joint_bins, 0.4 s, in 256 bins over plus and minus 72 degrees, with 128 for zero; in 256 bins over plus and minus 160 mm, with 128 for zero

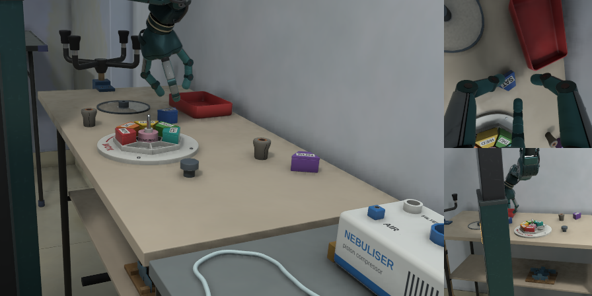R joints -93 18 66 34 -78 64, 9 450 79, 8 33 -94, 95 27 17, 53, tips 0 -35 153, 30 17 153, -30 17 153. Torso joints 812. Base. Camera 817 -460 338, -56 77 -31, 80 60 5

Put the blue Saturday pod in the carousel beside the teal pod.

128 129 120 129 133 124 92 128 128 128 128 128 128 128 128 128 128 128 128 128
